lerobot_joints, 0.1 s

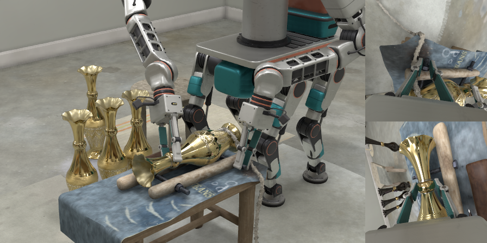R joints 92 -10 -111 50 49 -25 -72, 651 210 369, 33 55 -77, -3 -81 -59, 49. L joints 10 18 -11 113 23 -71 -51, 458 308 325, 38 0 -92, 92 1 38, 21. Torso joints 66. Camera 1667 1411 1152, -61 -69 -39, -75 66 0
{"right_j1.pos": 92.5, "right_j2.pos": -10.2, "right_j3.pos": -111.4, "right_j4.pos": 50.4, "right_j5.pos": 49.5, "right_j6.pos": -24.9, "right_j7.pos": -71.7, "right_grip.pos": 34, "left_j1.pos": 10.3, "left_j2.pos": 18.3, "left_j3.pos": -11.1, "left_j4.pos": 112.6, "left_j5.pos": 22.7, "left_j6.pos": -70.8, "left_j7.pos": -50.5, "left_grip.pos": 15, "t1.pos": 65.9}

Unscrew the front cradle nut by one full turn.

{"right_j1.pos": 92.4, "right_j2.pos": -10.2, "right_j3.pos": -111.4, "right_j4.pos": 50.4, "right_j5.pos": 49.5, "right_j6.pos": -25.2, "right_j7.pos": -71.5, "right_grip.pos": 25, "left_j1.pos": 11.5, "left_j2.pos": 18.0, "left_j3.pos": -10.9, "left_j4.pos": 112.6, "left_j5.pos": 25.2, "left_j6.pos": -75.0, "left_j7.pos": -50.1, "left_grip.pos": 7, "t1.pos": 66.2}
